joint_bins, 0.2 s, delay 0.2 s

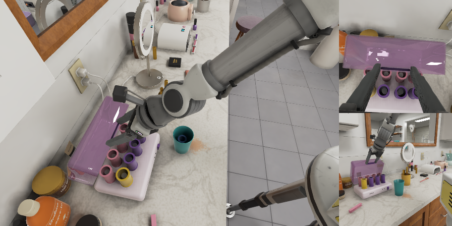R joints -37 45 10 97 37 -8 138, 512 479 1073, 50 49 -71, 70 -71 0, 60. Torso joints 442. Camera 223 501 1484, 51 -34 -79, -54 -84 1

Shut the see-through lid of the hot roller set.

144 138 145 148 108 96 136 181 128
